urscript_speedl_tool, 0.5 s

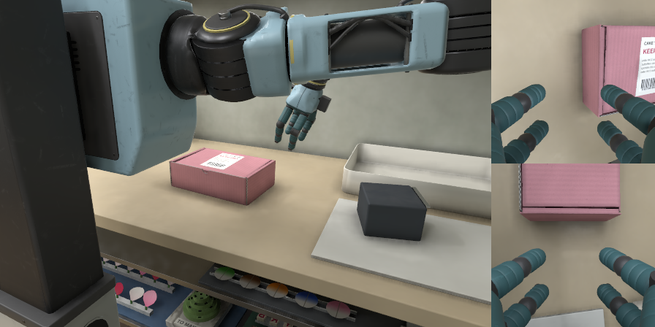R 110 198 774, -25 94 25, 50 -10 86, 45, tips 18 -31 131, 19 30 131, -19 30 131, -19 -31 131. L -246 198 980, 34 94 -9, 79 -34 -50, 46, tips 19 31 131, 19 -31 131, -19 -31 131, -19 31 131. Base. Camera 1223, 0 33 95, 100 -1 0

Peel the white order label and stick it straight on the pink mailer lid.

halt
